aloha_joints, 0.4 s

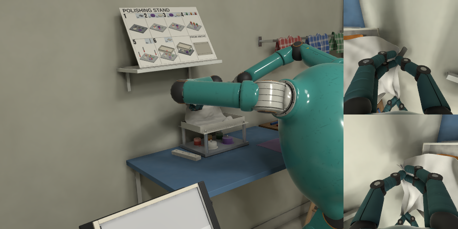R joints 128 45 -106 97 43 -61 -77, 689 -47 237, 87 1 -50, -50 -1 -87, 0, tips 0 3 143, 12 16 145, -12 14 146. L joints 102 58 -73 104 -145 70 80, 686 131 238, 86 -1 -51, 51 -1 86, 0, tips 0 -3 143, 12 -17 146, -12 -15 146. Torso joints 425. Base. Camera -725 1092 558, 84 -50 -21, -52 -85 -7
[1.775, 1.017, -1.273, 1.823, -2.535, 1.226, 1.397, 0.00, 0.000, -0.003, 0.143, 0.012, -0.017, 0.146, -0.012, -0.015, 0.146, 2.239, 0.782, -1.858, 1.699, 0.742, -1.070, -1.337, 0.00, 0.000, 0.003, 0.143, 0.012, 0.016, 0.145, -0.012, 0.014, 0.146, 0.425, 0.000, 0.000, 0.000]

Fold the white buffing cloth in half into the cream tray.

[1.781, 1.011, -1.266, 1.786, -2.406, 1.228, 1.332, 0.00, 0.000, -0.008, 0.141, 0.012, -0.013, 0.144, -0.012, -0.011, 0.145, 2.246, 0.769, -1.860, 1.650, 0.898, -1.019, -1.429, 0.00, 0.000, 0.007, 0.141, 0.012, 0.013, 0.144, -0.012, 0.009, 0.144, 0.427, 0.000, 0.000, 0.000]
